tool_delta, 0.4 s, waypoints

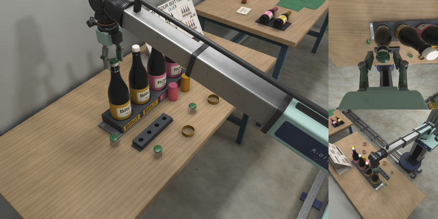R -185 596 857, 0 100 0, 62 0 79, 52. Camera 911, 0 70 71, 100 0 0

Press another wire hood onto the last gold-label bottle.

R493488452500500509506
